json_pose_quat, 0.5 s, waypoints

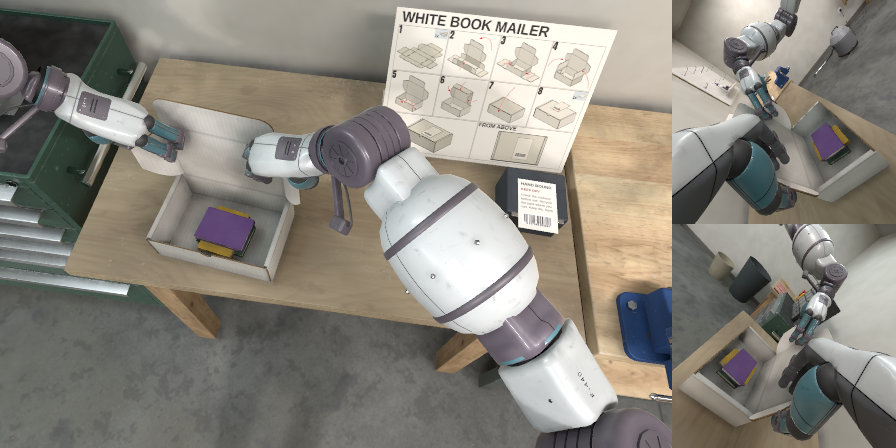R 709 -83 1060, 33 8 -94, 12 99 12, 38, tips 20 28 153, 30 87 154, 6 87 154. L 734 155 1059, 31 -12 -94, 7 99 -11, 38, tips 20 -29 154, 30 -87 155, 6 -86 154. Base. Camera 303 -221 1698, 46 5 -89, 15 -99 2
{"right": {"position": [0.709, -0.083, 1.060], "rotation": [0.164, 0.068, 0.983, 0.052], "gripper": 0.038, "thumb": [0.020, 0.028, 0.153], "index": [0.030, 0.087, 0.154], "middle": [0.006, 0.087, 0.154]}, "left": {"position": [0.734, 0.155, 1.059], "rotation": [0.158, 0.025, 0.985, -0.059], "gripper": 0.038, "thumb": [0.020, -0.029, 0.154], "index": [0.030, -0.087, 0.155], "middle": [0.006, -0.086, 0.154]}, "base": [0.000, 0.000, 0.000]}

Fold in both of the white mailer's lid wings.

{"right": {"position": [0.700, -0.063, 1.064], "rotation": [0.267, 0.202, 0.941, 0.056], "gripper": 0.036, "thumb": [0.023, 0.030, 0.153]}, "left": {"position": [0.721, 0.137, 1.063], "rotation": [0.262, -0.108, 0.956, -0.072], "gripper": 0.036, "thumb": [0.023, -0.031, 0.153], "middle": [0.006, -0.087, 0.154]}}
